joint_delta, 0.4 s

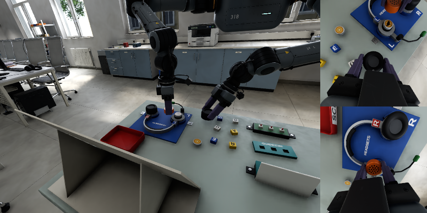R joints 93 55 -122 101 -61 -3 -148, 446 -344 77, 0 0 -100, -97 -23 0, 44. L joints 53 10 -86 89 -44 -33 72, 410 -170 51, 20 -54 -82, -94 -35 0, 58. Torso joints 483. Base. Camera 992 -205 412, -83 -27 -49, -26 96 -8

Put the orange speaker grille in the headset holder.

R478513513436506516576492 L500500500500500500500490 B500500500
